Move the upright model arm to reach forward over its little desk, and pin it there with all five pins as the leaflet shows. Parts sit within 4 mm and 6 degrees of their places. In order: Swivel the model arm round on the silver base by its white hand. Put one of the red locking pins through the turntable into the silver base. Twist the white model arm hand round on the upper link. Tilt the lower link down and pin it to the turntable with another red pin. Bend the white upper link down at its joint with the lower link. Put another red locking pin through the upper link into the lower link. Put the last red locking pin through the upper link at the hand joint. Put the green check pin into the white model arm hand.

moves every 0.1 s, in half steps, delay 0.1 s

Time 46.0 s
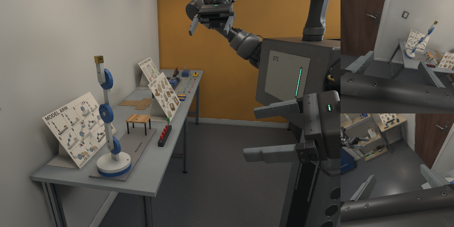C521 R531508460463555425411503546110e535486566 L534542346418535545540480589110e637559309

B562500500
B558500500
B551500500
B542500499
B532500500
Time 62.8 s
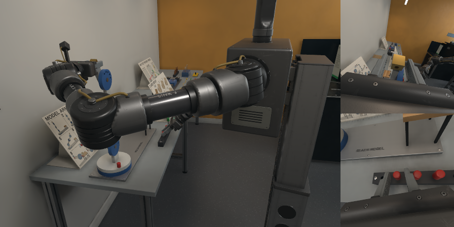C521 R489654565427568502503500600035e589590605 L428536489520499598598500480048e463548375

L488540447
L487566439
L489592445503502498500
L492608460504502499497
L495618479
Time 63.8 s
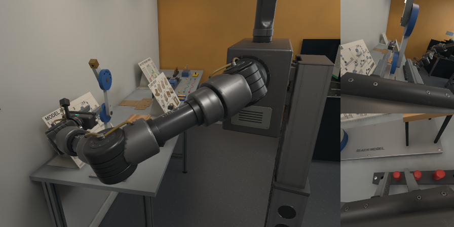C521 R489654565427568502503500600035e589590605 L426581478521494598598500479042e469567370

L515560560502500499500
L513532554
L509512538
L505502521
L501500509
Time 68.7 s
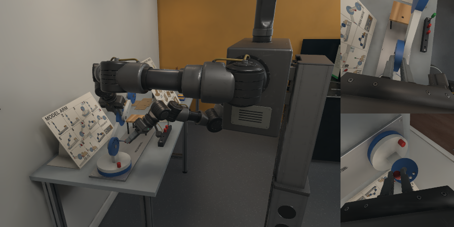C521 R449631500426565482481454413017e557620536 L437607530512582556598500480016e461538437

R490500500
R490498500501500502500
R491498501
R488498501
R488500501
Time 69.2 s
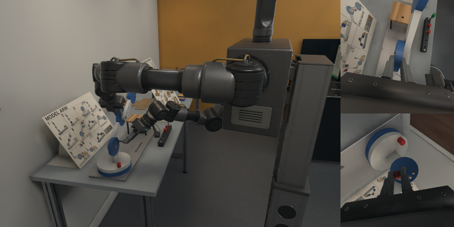C521 R447631500426565481482455413017e555619536 L437607530512582556598500480016e461538437

R488500501
R490500500
R490498500
R490498500
R488500501
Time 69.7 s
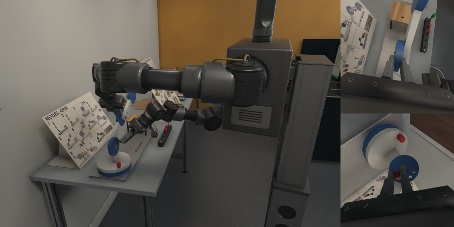C521 R444632501426565482482455413017e553618536 L437607530512582556598500480016e461538437

R488500501
R488498501
R490498500
R490500500
R493500500
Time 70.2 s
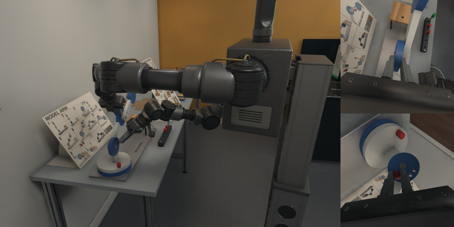C521 R441631501426565481482455413017e551617536 L437607530512582556598500480016e461538437

hold
hold
R499498498500500500515
hold
hold
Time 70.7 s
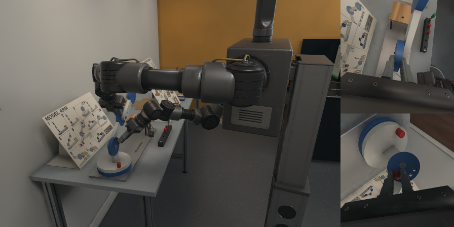C521 R440631501426565481482455413025e550616536 L437607530512582556598500480016e461538437

hold
R503500501
R512498499
R526496499504498502500
R544490504517490508500
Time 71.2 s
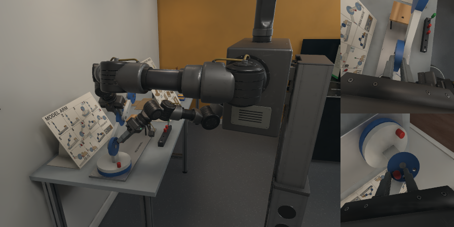C521 R441631501426565481482455413032e551617536 L437607530512582556598500480016e461538437

R558484514532480515516e538512566
R562476528553468524500
R563470539572458531533
R556464549586454533500
R548460557590456533540
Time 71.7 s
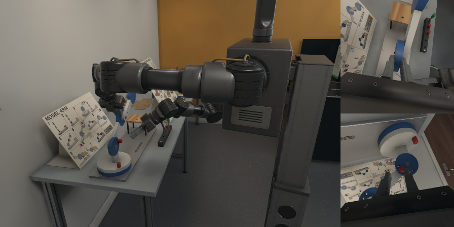C521 R456625508418557488511495401032e559617556 L437607530512582556598500480016e461538437

R540458565594458531540
R533458570595460529540
R524456573599466527540 L502496499
R518456575599470524537
R511456577602476522500
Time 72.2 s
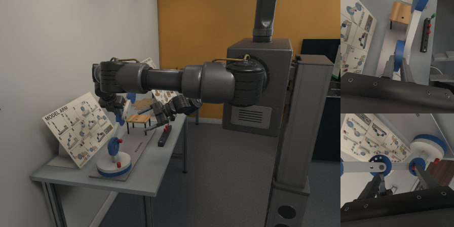C521 R465615525408539499532574441093e558596587 L437607530512582556598500480016e461538437

R505454579604480521500
R498454579605484518500
R490454577605486515500
R481456576608490513500e500470522 L501496497
R474460571604496511500e492468517
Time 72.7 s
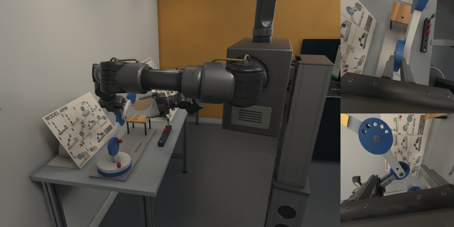C521 R465603545402520510522593529108e560587596 L437607530512582556598500480016e461538437

R463462566596500509500e487466513
R454464560582502507500
R447472551558502504500
R444480543534502501500
R449488528
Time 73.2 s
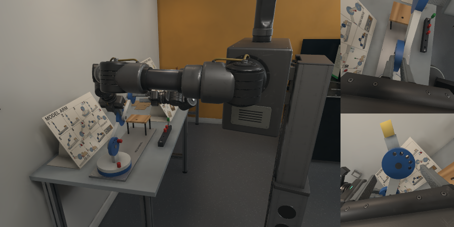C521 R453595561402504518517553583108e557578599 L437607530512582556598500480016e461538437

R458494517503500501500
R470496506500500500500
R482498502
R493500500
hold
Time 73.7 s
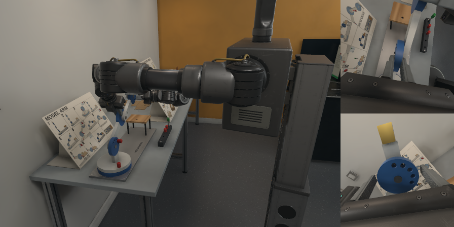C521 R445594565402503518517550585108e553574599 L437607530512582556598500480016e461538437

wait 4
R503498498
hold
hold
hold
R503498501500500500487
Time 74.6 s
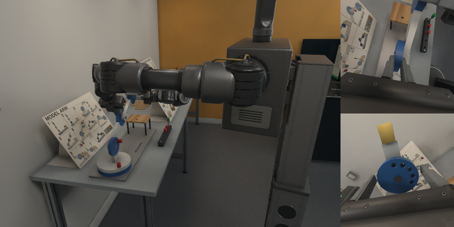C521 R445594565402503518517550585108e553574599 L437607530512582556598500480016e461538437

R504498499500502500462
R504498499
hold
hold
R502500499
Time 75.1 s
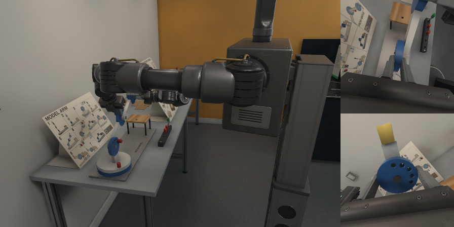C521 R445594565402503519518550585088e553574599 L437607530512582556598500480016e461538437

R501506502496500501500
R503514505488500503500e504504502
R505528511477500506500
R505540514467500508500
R505548514462500509500
R505550511462498509500
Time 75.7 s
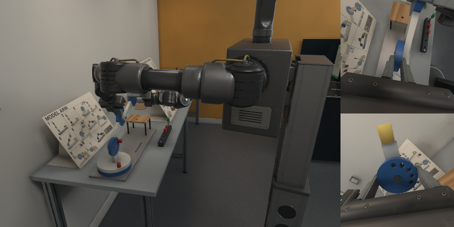C521 R446599567402503519516563576088e555578599 L437608530512582556598500480016e461538437

R503550508461498510500
R502552503460498508500
R502550499461500510500
R501550494461500510500e505536475
R500550490461500510500e502534472
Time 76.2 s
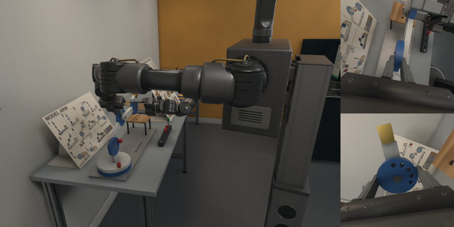C521 R446613570402502518510587548088e559588595 L437608530512582556598500480016e461538437

R500550486461498510500
R499548484461498510500
R499544481462498509500
R499536481468500507500
R499528484476500507500
